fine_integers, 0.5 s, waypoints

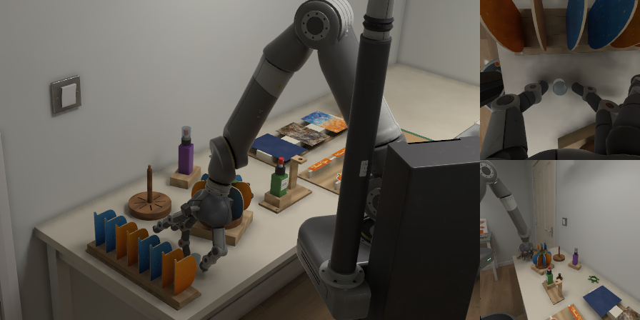R 295 373 35, -10 28 -96, 88 47 5, 44, tips 0 -35 175, 30 125 157, 0 33 178, -30 125 157. Base. Camera -1093 693 1050, 85 -26 -46, -26 -96 5
29522,37322,3509,-14801,-24923,-2829,4449,0,-3468,17544,3034,12481,15666,0,3311,17836,-3034,12481,15667,0,0,0

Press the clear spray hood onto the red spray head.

29611,37338,3493,-14808,-24917,-2839,2094,0,-2323,17601,3034,12421,15711,0,1944,17789,-3034,12420,15712,-12,0,1
